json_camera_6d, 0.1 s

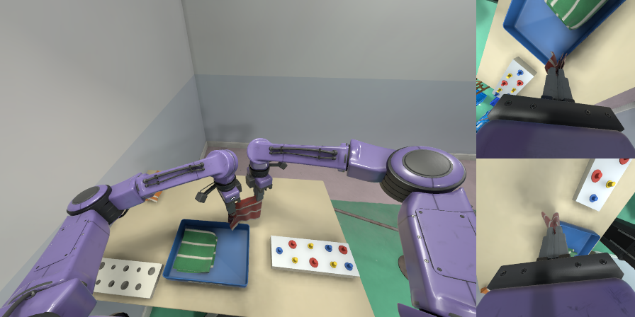R 79 146 614, 6 81 58, 44 50 -75, 4. L -26 182 576, 10 80 59, -45 -49 75, 4. Base. Head 3 44. Camera 1537, 0 -72 -70
{"right": {"position": [0.079, 0.146, 0.614], "rotation": [0.896, -0.300, 0.327, 0.439, 0.497, -0.749], "gripper": 0.004}, "left": {"position": [-0.026, 0.182, 0.576], "rotation": [-0.888, 0.335, -0.315, -0.449, -0.490, 0.747], "gripper": 0.004}, "base": [0.000, 0.000, 0.000], "head": [0.053, 0.769]}

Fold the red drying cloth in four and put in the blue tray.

{"right": {"position": [0.062, 0.167, 0.594], "rotation": [0.952, -0.201, 0.230, 0.301, 0.489, -0.818], "gripper": 0.005}, "left": {"position": [-0.049, 0.191, 0.569], "rotation": [-0.943, 0.240, -0.229, -0.320, -0.474, 0.820], "gripper": 0.003}, "base": [0.000, 0.000, -0.001], "head": [0.054, 0.769]}
